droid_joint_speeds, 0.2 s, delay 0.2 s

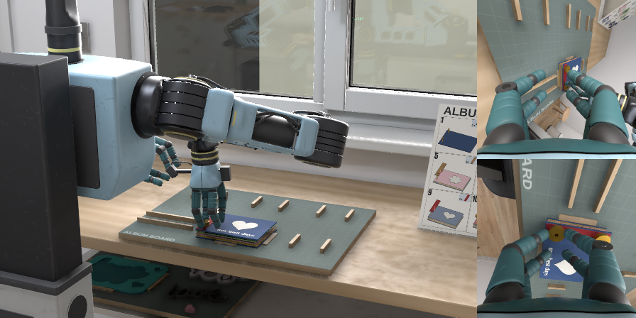R joints 63 51 -84 131 -114 94 -111, 331 -152 856, 1 -7 -100, 98 18 0, 20, tips 18 -18 131, 19 18 131, -19 16 130, -19 -16 130. L joints 43 47 -58 112 -88 54 -45, 427 13 916, 3 -78 -62, -3 -62 78, 31, tips 19 23 131, 19 -24 131, -19 -24 131, -19 24 131. Torso joints 686. Base. Camera -1130 -885 1513, 87 40 -30, 41 -91 -1

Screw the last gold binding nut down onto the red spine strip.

[-0.16, -0.02, 0.17, 0.00, 0.09, 0.02, 2.07, 0.96, 0.000, 0.005, -0.003, 0.000, -0.005, -0.004, 0.000, 0.000, 0.000, 0.000, 0.000, 0.000, 0.00, 0.00, 0.00, 0.00, 0.00, 0.00, 0.00, 0.72, 0.000, 0.000, 0.000, 0.000, 0.000, 0.000, 0.000, 0.000, 0.000, 0.000, 0.000, 0.000, -0.002, 0.000, 0.000, 0.00]
